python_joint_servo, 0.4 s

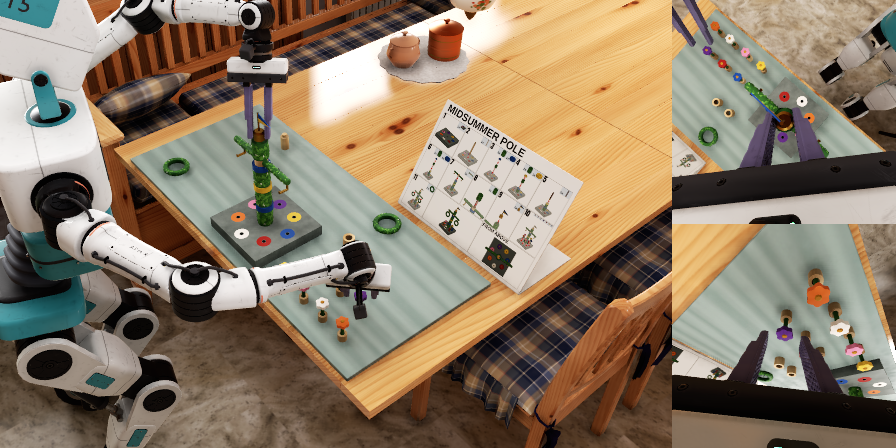R joints 85 59 -89 59 117 -72 -66, 591 -401 99, 25 43 -87, -87 49 -1, 48. L joints 119 5 -103 56 138 -89 116, 490 -50 315, -15 -32 -94, -91 42 0, 27. Torso joints 277. Base. Camera 96 -1437 1351, 29 68 -68, 92 -39 0
right.servo_j([1.484, 1.026, -1.558, 1.034, 2.037, -1.248, -1.151])
right.gripper.move(0.048)
left.servo_j([2.069, 0.081, -1.793, 0.969, 2.406, -1.558, 2.026])
left.gripper.move(0.027)
torso.move(0.277)
base.move(0.000, 0.000, 0.000)

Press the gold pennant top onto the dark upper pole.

right.servo_j([1.423, 0.983, -1.551, 1.006, 2.037, -1.195, -1.164])
right.gripper.move(0.023)
left.servo_j([2.071, 0.077, -1.791, 0.956, 2.409, -1.567, 2.023])
left.gripper.move(0.050)
